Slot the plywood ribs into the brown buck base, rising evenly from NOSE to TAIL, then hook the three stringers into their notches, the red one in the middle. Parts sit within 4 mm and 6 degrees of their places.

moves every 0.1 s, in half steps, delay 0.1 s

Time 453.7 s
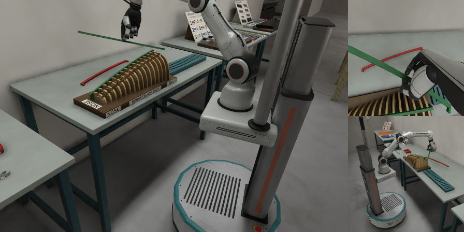C530 R434591608490585448467547582003t525549655i526582657m510564589r485561580l468559572e533525547

R557468515474526497500
R553474511474524497500
R548480507472524498500
R546484505472524498500
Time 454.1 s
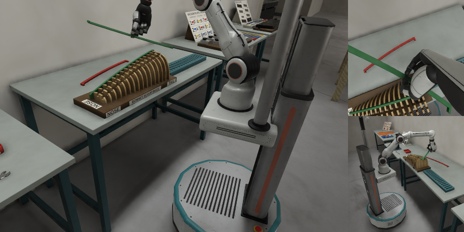C530 R446583611477571434486565575003t525549655i526582657m510564589r485561580l468559572e540523551

R544486504472524498500
R544488502472524498500
R542490500472522498500
R538492500470522498500
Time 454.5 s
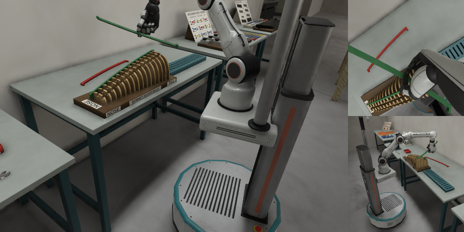C530 R453580612465559427498577563003t525549655i526582657m510564589r485561580l468559572e543522553

R532494500470522496500
R528496498472522496500
R526498497472522496500
R526500497472522496500
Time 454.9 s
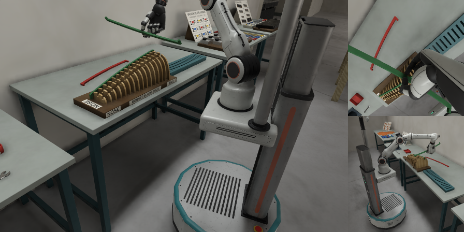C530 R460578612451542423512590542003t525549655i526582657m510564589r485561580l468559572e548523557

R524502499470522496500
R524500499470520496500
R522500497472520496500
R522498497472522496500
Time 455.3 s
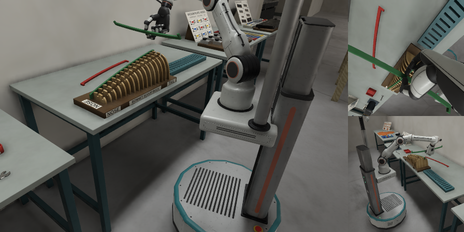C530 R463577612441528425519596521003t525549655i526582657m510564589r485561580l468559572e550524560

R520498499472520496500
R518498501472520498500
R516498501470520496500
R516494503470520496500
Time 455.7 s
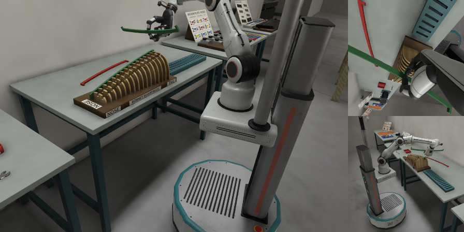C530 R467576613429514431524597496003t525549655i526582657m510564589r485561580l468559572e553524562

R516496503470520496500
R516496501470520496500
R514494501470518496500
R514494503470518496500
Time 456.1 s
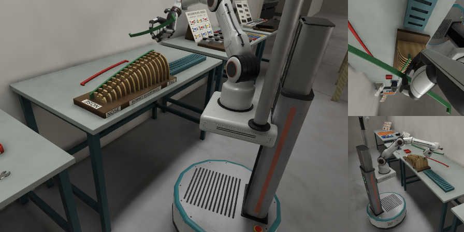C530 R469575614419502442525592469003t525549655i526582657m510564589r485561580l468559572e556525564

R514494505472518496500
R514492505470518498500
R516492507470518498500
R517490509470518496500
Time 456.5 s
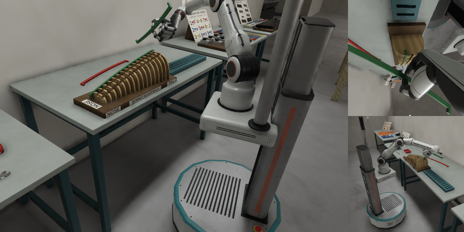C530 R472573617411493455522581445003t525549655i526582657m510564589r485561580l468559572e559525565

R517488509468516496500
R517488511470516498500
R515490511470516498500
R515488509468516498500
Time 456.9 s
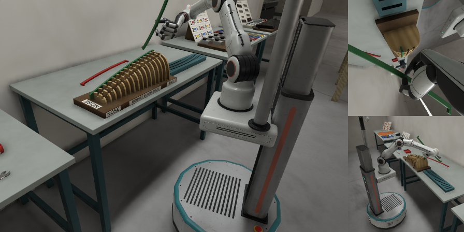C530 R475570622405487472514561422003t525549655i526582657m510564589r485561580l468559572e562526567

R517488511468516498500
R519488513468516498500
R521488515468516498500
R521490515468514500500
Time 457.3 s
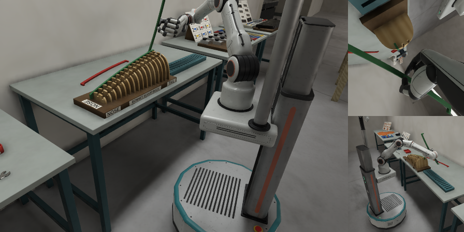C530 R478568625402485486506542410003t525549655i526582657m510564589r485561580l468559572e565526567

R523490517466514500500
R523490517466512500500
R523488517468512502500
R523488517466514502500
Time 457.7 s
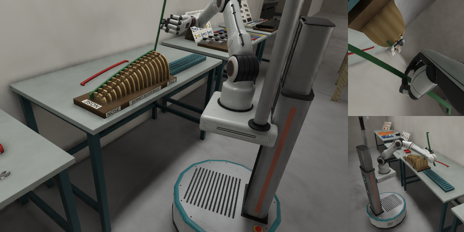C530 R483566631401484500497517402003t525549655i526582657m510564589r485561580l468559572e568526568

R523490517466512500500
R525494519468512500500
R529498518466512502500
R529500518466510504500t500516492
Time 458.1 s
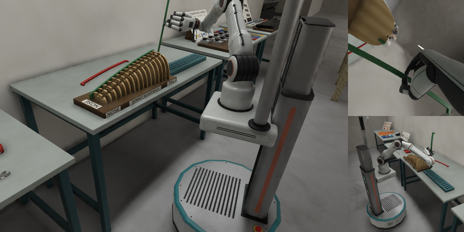C530 R489565637402487516486487402003t526549655i526582657m510564589r485561580l468559572e572526569

R531504518466510504500
R531506518466510504500
R533506518466510504500
R533508518466510506500
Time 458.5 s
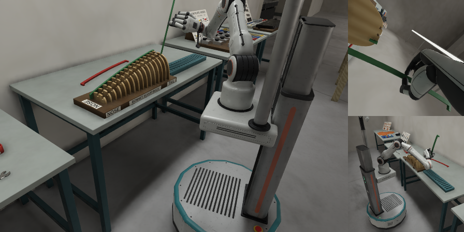C530 R495567642404490524481465408003t525549655i526582657m510564589r485561580l468559572e574526570

R533512518464508506500
R533516518464508506500
R535522516466508504500
R537528512466508506500
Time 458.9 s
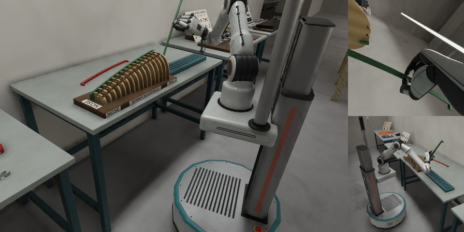C530 R503570647406494532477440423002t524549655i526581657m510564589r485561580l468559572e577528571

R537532512466508506500
R535536512466508506500
R537538512464508508500
R537540510464506508500
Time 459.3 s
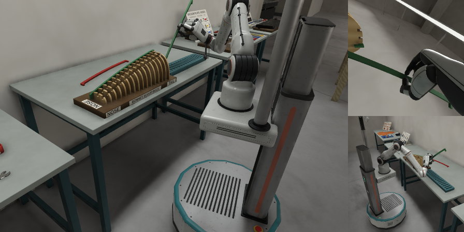C530 R511578651408500538477421443002t524549655i526581657m510564589r485561580l468559572e580530573

R536542508466506506500
R536546506464508506500
R534550502464508508500
R534552500464506510500
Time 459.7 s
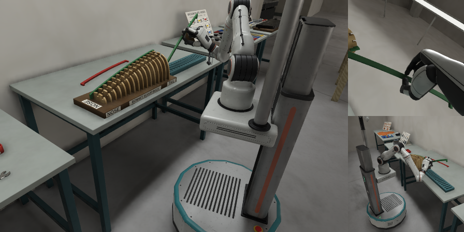C530 R520589653409506542480407469002t524549655i526581657m510564589r485561580l468559572e584533576

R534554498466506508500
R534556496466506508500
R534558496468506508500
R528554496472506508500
